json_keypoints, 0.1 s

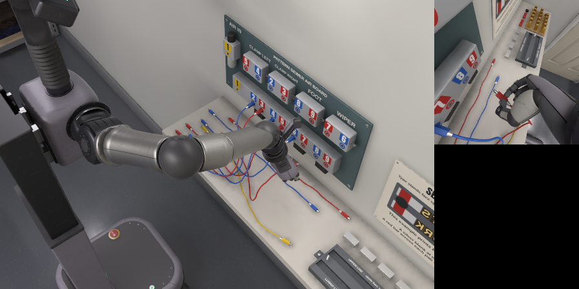R 481 -401 162, 48 38 -79, -14 -86 -49, 1, tips 16 29 90, 16 47 91, 5 38 53, -8 36 47. Base. Camera -143 -952 1269, 36 52 -77, 80 -60 -4
{"arm": {"points": [423.3, -445.6, 257.4, 482.2, -391.7, 167.2, 479.3, -409.3, 157.1], "thumb": [15.8, 29.2, 90.4], "index": [15.6, 46.9, 90.9], "middle": [5.2, 37.8, 52.5], "ring": [-8.3, 36.2, 46.7]}, "base": [0.0, 0.0, 0.000]}

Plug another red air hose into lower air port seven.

{"arm": {"points": [449.2, -417.2, 232.7, 505.9, -350.3, 150.2, 504.7, -366.9, 138.3], "thumb": [17.8, 38.2, 85.4], "index": [17.6, 39.9, 86.9], "middle": [5.2, 38.6, 51.8], "ring": [-8.3, 37.2, 45.7]}}
